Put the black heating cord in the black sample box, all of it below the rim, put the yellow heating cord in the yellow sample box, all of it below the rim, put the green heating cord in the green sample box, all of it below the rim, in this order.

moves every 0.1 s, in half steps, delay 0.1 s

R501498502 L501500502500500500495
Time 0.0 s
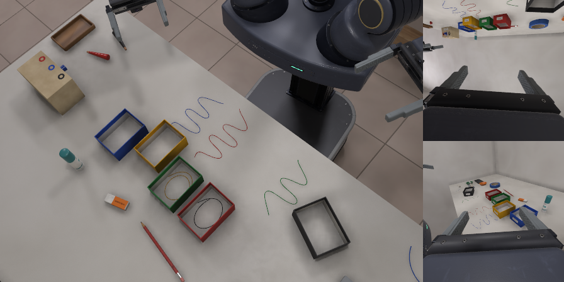C564 R442677411530520407405501470110e459596483 L562661349407523470530497405110e600583407

L490506494500500496500
L476514483499500489484
R502500499 L453526470500502482500
L433540458500502473489
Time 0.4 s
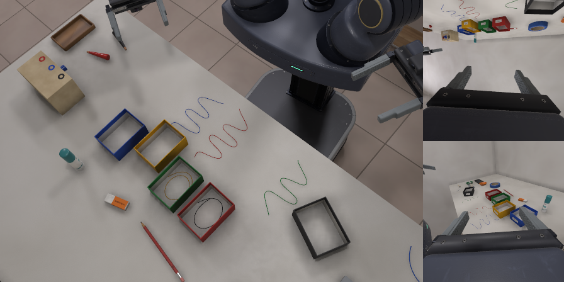C564 R442676411530520407405502470110e459596483 L559663347409527470530495405094e601583408

L423546450502500468500
L419548447501500466489
L419548447501500466500
L419548447500502464489
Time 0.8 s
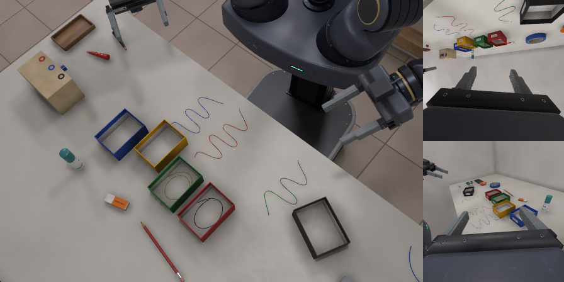C564 R442677411530520407405502470110e459596483 L543672337416547472526490404072e605584402

L424544451501500466500
L427542454500500469500
L430540455499500471490
L435534457499500476500
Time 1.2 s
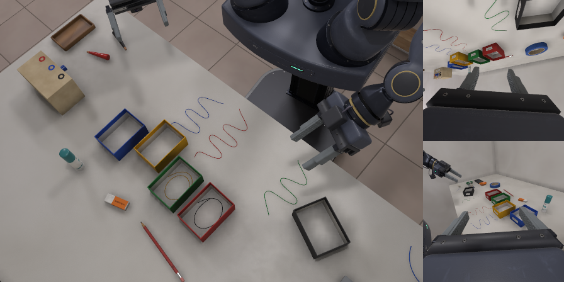C564 R442677411530520407405502470110e459596483 L527682327429565473522485404054e609589385

L442530460500500478500
L440534461499500476489e415508449
L436536458500500473500e395508457
L431540457499500471490
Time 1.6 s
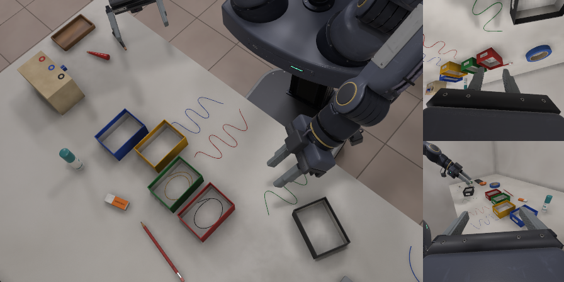C564 R442677411530520407405502470110e459596483 L514689318441576474519481404040e597592370

L427542454500502469500
L424544451499502467490
L423544450499500467500
L427540454499500471494
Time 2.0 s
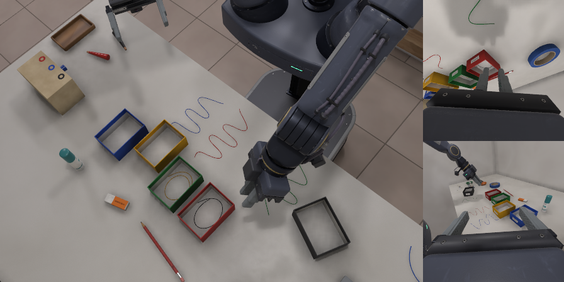C564 R442677411530520407405502470110e459596483 L498698308459588475513478403020e570596365

L442534465500500478500
L463524476501500484500
L483512489500500491500
hold
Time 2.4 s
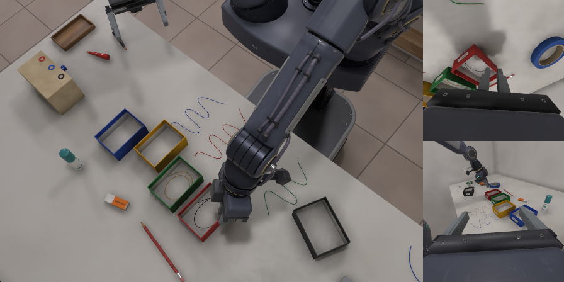C564 R442677411530520407405502470110e459596483 L487705301473593475509477403014e549605363

hold
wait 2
L503498501
L504498500
hold
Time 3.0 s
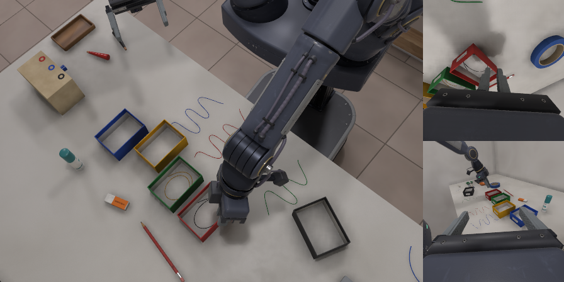C564 R442677411530520407405502470110e459596483 L487705301473593475509476403014e547606363

hold
hold
L477508507509504491500
L451518514519506479500
L439530518524508472500
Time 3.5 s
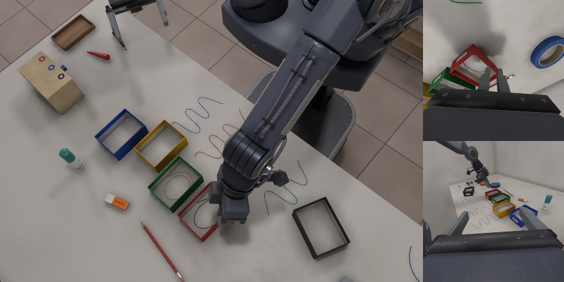C564 R442676411530520407405502470110e459596483 L486705301475594477508478403014e546607363

L450536512524508472500
L472546503522508473500
L490552494521506476500
L502550490512504485500
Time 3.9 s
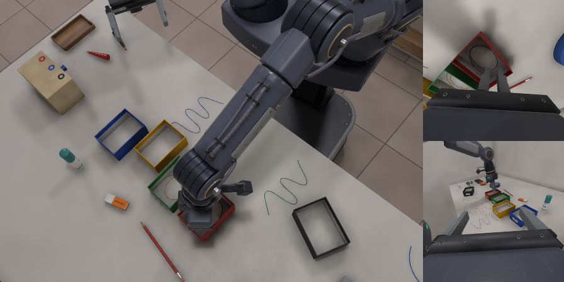C564 R442677411530520407405502470110e459596483 L475713303494600494499494400014e532625358

L504540491
L504520494
hold
hold
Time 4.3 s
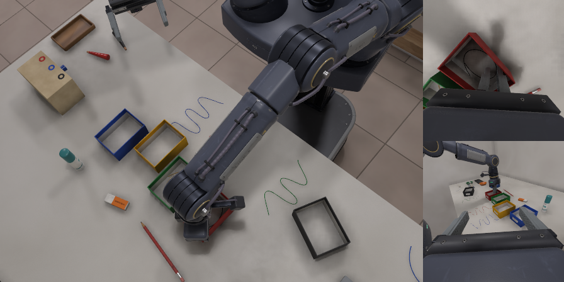C564 R442677411530520407405502470110e459596483 L476722302501600500497500400014e528637354

hold
L502500499
R503498501 L501504497
L501508497
L502508499
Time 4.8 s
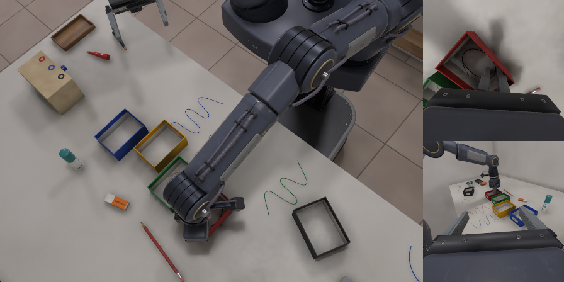C564 R442677411530520407405502470110e459596483 L475722301500600500497500400014e528638354

L502506499
L502506499
L503508501
L503498501
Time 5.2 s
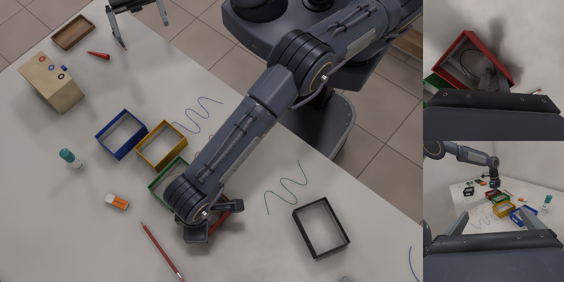C564 R442677411530520407405502470110e459596483 L475723301500600500497500400014e528639353

hold
hold
hold
hold
hold
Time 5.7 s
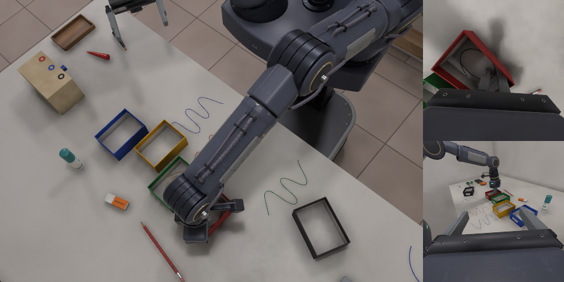C564 R442677411530520407405502470110e459596483 L475723301500600500497500400014e528639353

L503498501500500500486
L503500501
hold
hold
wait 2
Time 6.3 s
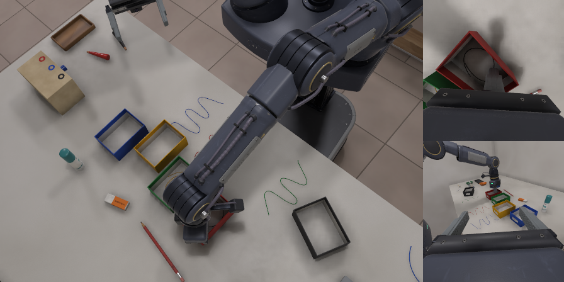C564 R442677411530520407405502470110e459596483 L475723301500600500497500400000e528639353

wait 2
L505486504
L506462512499502503500
L506436517493508508500
L507424519486518512500
L508418516480524514500
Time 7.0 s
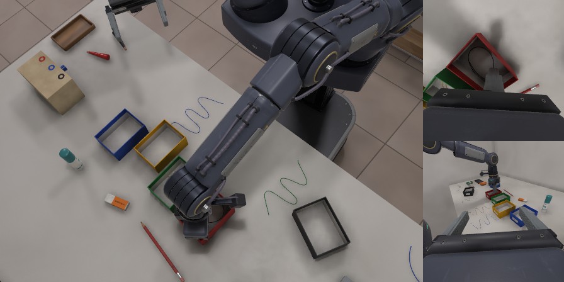C564 R442677411530520407405502470110e459596483 L475717303498600498495498400000e530631356

L506420512480526517500
L505440506485522514500
L504468503492512506500
L503492501
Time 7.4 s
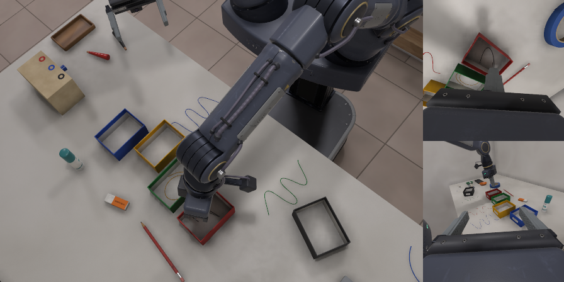C564 R442677411530520407405502470110e459596483 L476702305486598486479483404000e538614362

hold
hold
hold
hold
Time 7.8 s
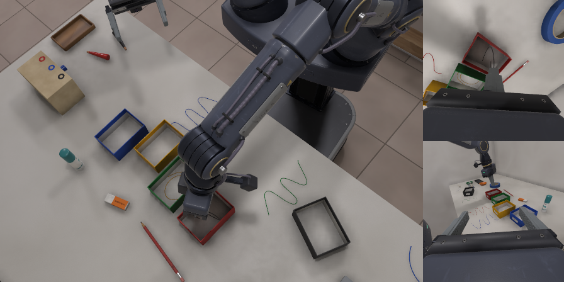C564 R442677411530520407405502470110e459596483 L476701305486598485478482404000e538613363

hold
hold
L504458500498510496500
L509418500495520491500
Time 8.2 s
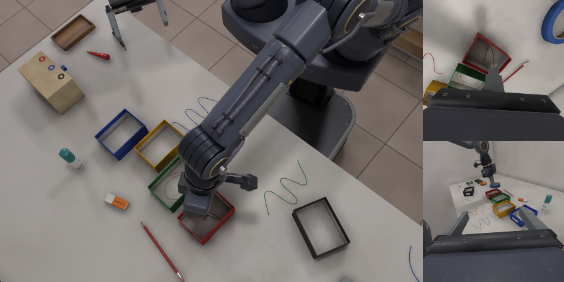C564 R442677411530520407405502470110e459596483 L476701305486598485478483404000e538613363

L515394499493526490500
L529404499494526488500
L551420494493530486500
L574442491493530486500
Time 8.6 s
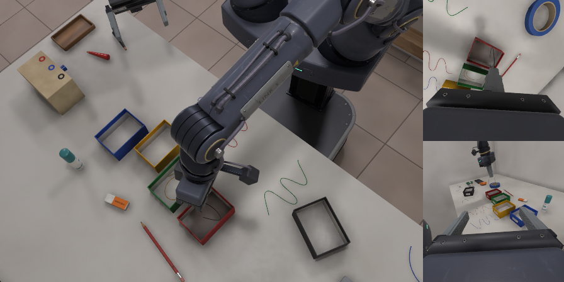C564 R442677411530520407405502470110e459596483 L479683305490598484462481410000e542607366

L594470490495528487500
L605488489495526487500
L607500490494526488500
L607502490494526488500
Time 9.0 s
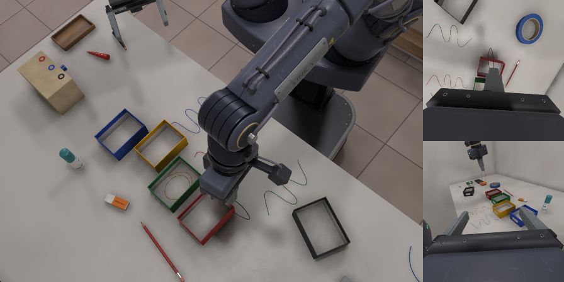C564 R442677411530520407405502470110e459596483 L496675303496598481442482420000e553599368

L605502489495524489500
L606502488495524489500
L607502490494524488500
L605502491495524487500
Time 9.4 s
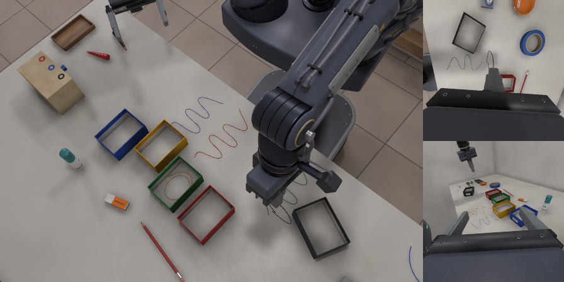C564 R442677411530520407405502470110e459596483 L517676301499597477428483433000e567593370

L592502491496520488500
L577500492496518493500
L556500496497514495500
L543500496497510495500
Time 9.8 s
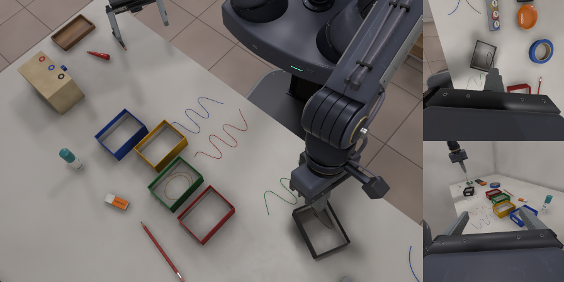C564 R442677411530520407405502470110e459596483 L536676299503596473417487446000e578590373

L524500499
hold
hold
hold
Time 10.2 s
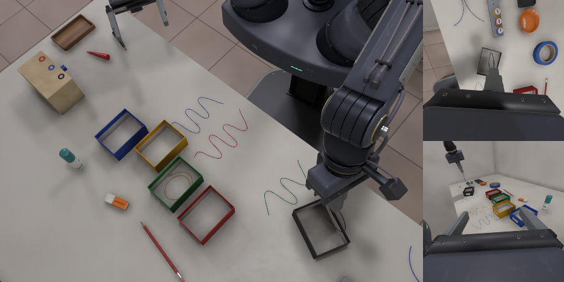C564 R442677411530520407405502470110e459596483 L542677298504596472414489450000e581589374

hold
hold
L501498502
hold
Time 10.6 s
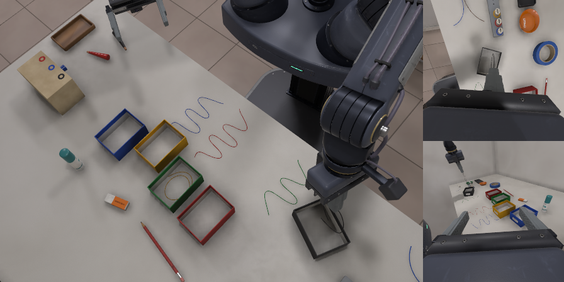C564 R442677411530520407405502470110e459596483 L542677298504596472414489449000e581589374

hold
hold
hold
hold
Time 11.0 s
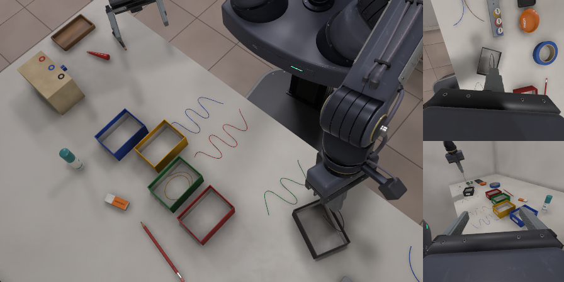C564 R442677411530520407405502470110e459596483 L542676298504596472415489449000e581589374

hold
hold
hold
hold
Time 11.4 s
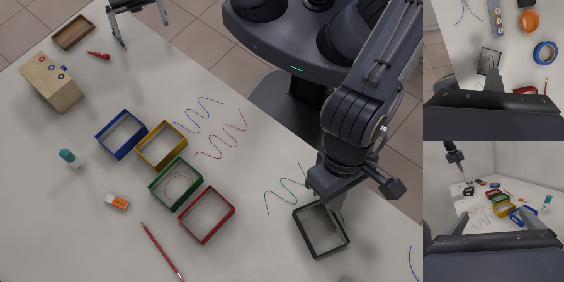C564 R442677411530520407405502470110e459596483 L542676298504596472415489449000e581589374

hold
hold
hold
hold
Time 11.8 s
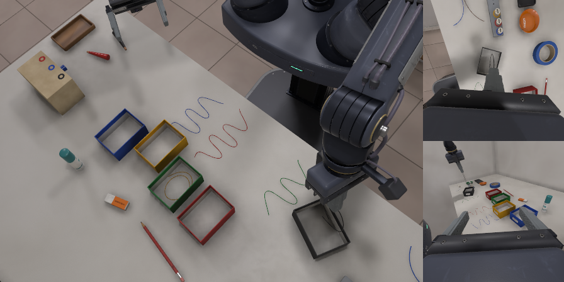C564 R442677411530520407405502470110e459596483 L542676298504596472415489449000e581589374

hold
hold
hold
hold
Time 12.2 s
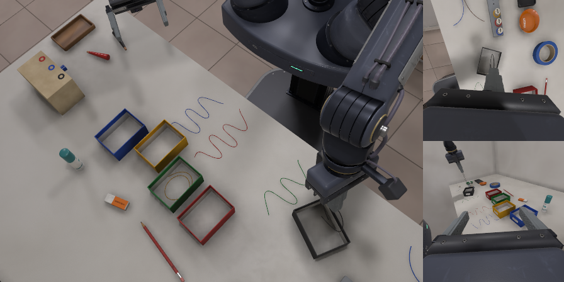C564 R442677411530520407405502470110e459596483 L542676298504596472415489449000e581589374

hold
hold
hold
hold
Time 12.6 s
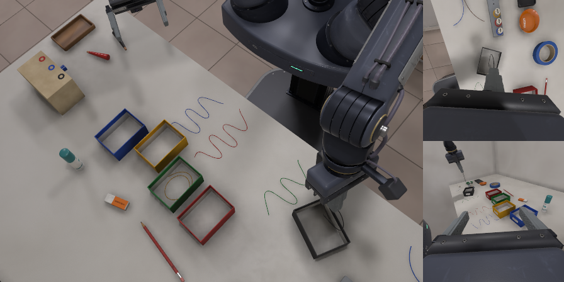C564 R442677411530520407405502470110e459596483 L542676298504596472415489449000e581589374

hold
hold
hold
hold
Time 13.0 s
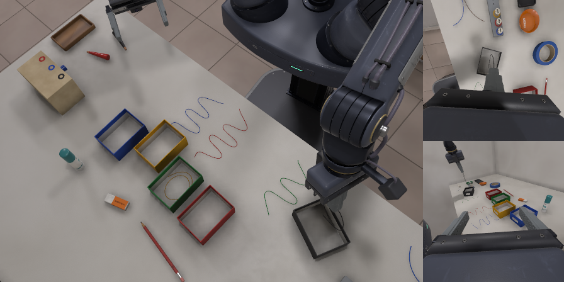C564 R442677411530520407405502470110e459596483 L542676298504596472415489449000e581589374

hold
hold
hold
hold
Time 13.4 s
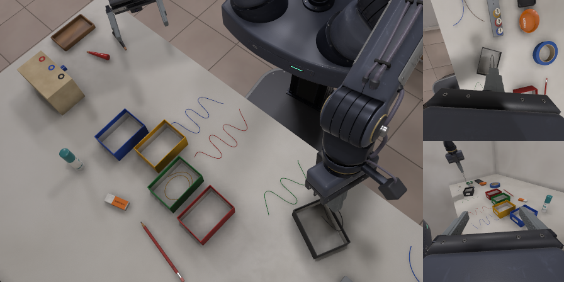C564 R442677411530520407405502470110e459596483 L542676298504596472415489449000e581589374

hold
hold
hold
hold
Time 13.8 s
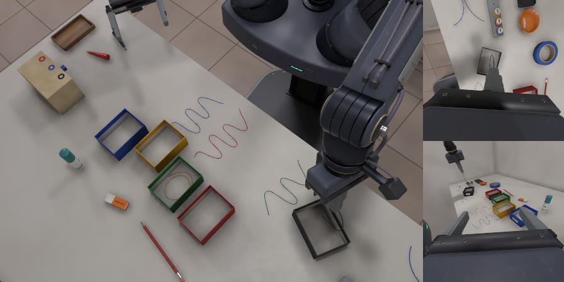C564 R442677411530520407405502470110e459596483 L542676298504596472415489449000e581589374

hold
hold
hold
hold
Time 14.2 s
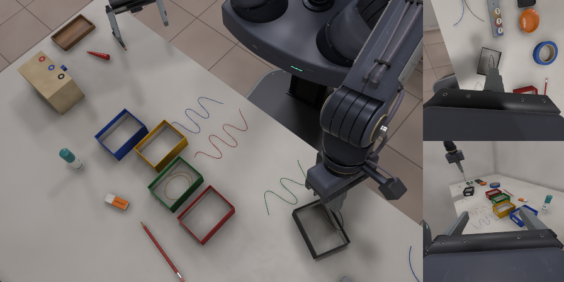C564 R442677411530520407405502470110e459596483 L542676298504596472415489449000e581589374

hold
L501502502
L503516501
L504536500
L504556498
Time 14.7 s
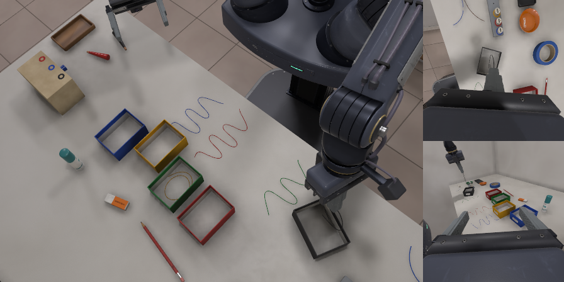C564 R442677411530520407405502470110e459596483 L542678298504596472414489449000e581589373

L503570501
L503578501
L501578502
L500576500
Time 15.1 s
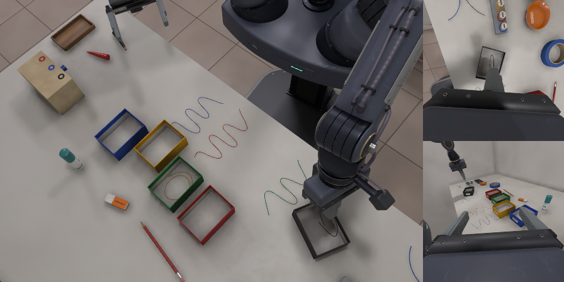C564 R442677411530520407405502470110e459596483 L542691298504596472415489449000e576592369

L500576500
L498570501
L498564501
L497560499
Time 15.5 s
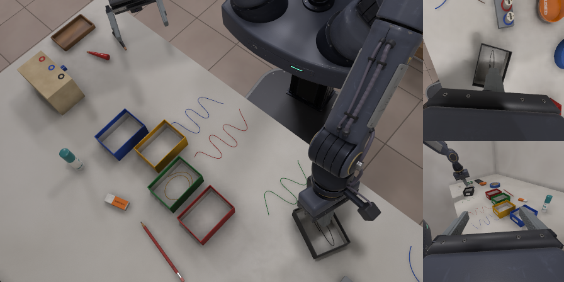C564 R442677411530520407405502470110e459596483 L541707298504596472415489449000e569597363

L497558499
L499548498
L500536500
L500518500
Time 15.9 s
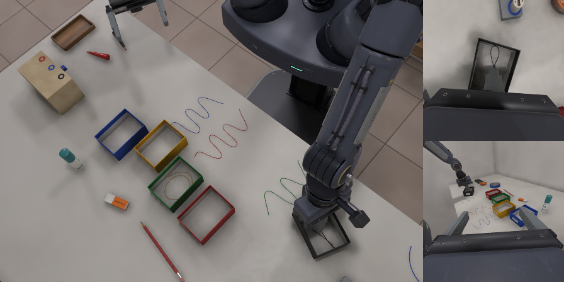C564 R442677411530520407405502470110e459596483 L541719298504596472415489449000e563602358

hold
hold
hold
hold
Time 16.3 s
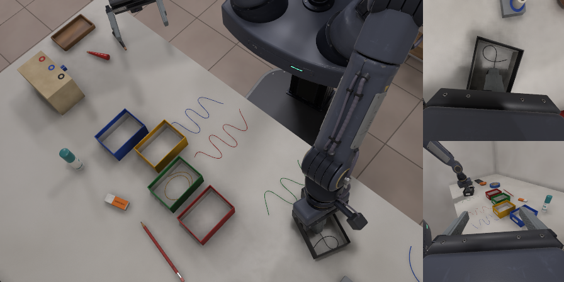C564 R442677411530520407405502470110e459596483 L540721297504596472415489449000e561604357

hold
L503498501500500500514
hold
hold
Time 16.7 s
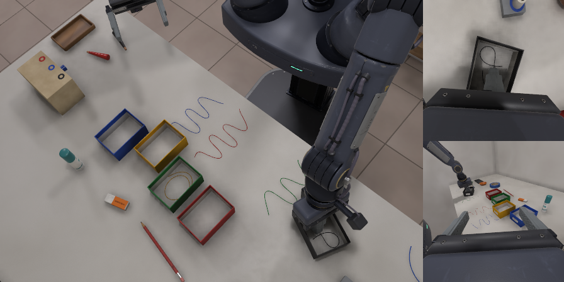C564 R442677411530520407405502470110e459596483 L540721297504596472415489449000e562604357

hold
hold
L499478507e515488508
L497448517
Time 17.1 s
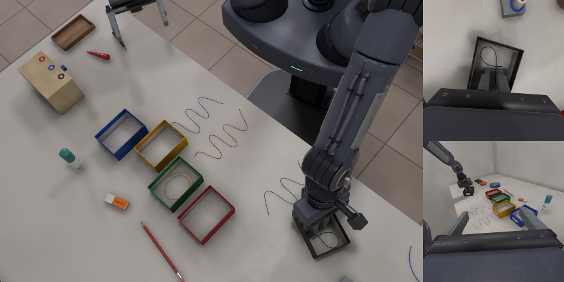C564 R442677411530520407405502470110e459596483 L541721297504596472415489449014e562604357

L499426521
L501420520501500502500
L506418504505502511500
L512412485510506524500
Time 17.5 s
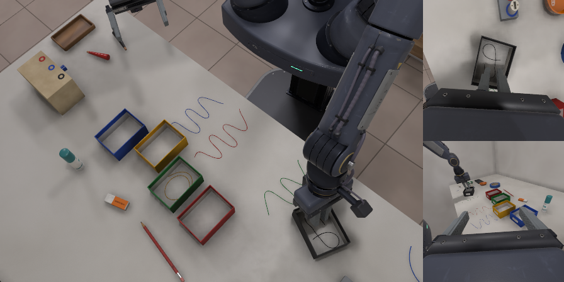C564 R442677411530520407405502470110e459596483 L540709301504596472415489449014e568597364

L514434479509506522500
L510466488
hold
hold
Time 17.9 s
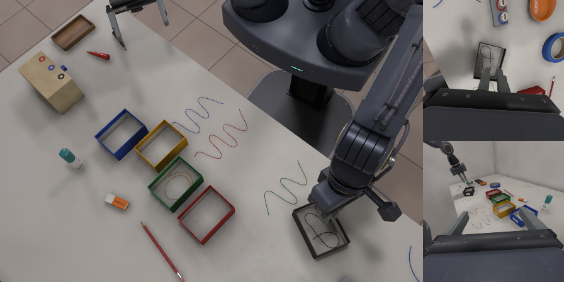C564 R442676411530520407405502470110e459596483 L542696298491597477415481451014e582593366

L501500502
hold
hold
L503502501
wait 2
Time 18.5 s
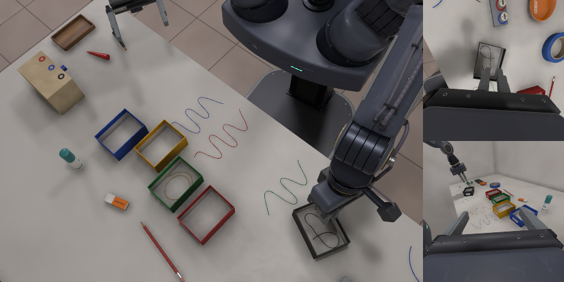C564 R442677411530520407405502470110e459596483 L542696298491597477415481451014e582594366

hold
L489496505500508500500
L473496509499516498500
L455494514496528497500
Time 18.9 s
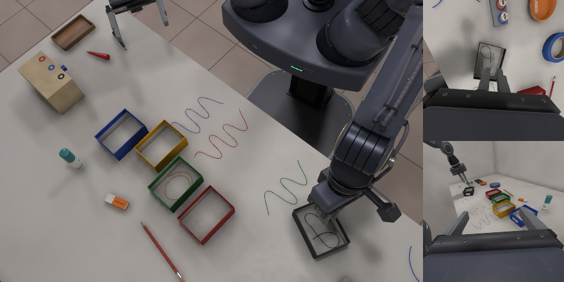C564 R442677411530520407405502470110e459596483 L541696298491597477414481453014e581594365

L446492517495536494500
L442490518495538494500
L440492519495538494500
L438494520495540496500
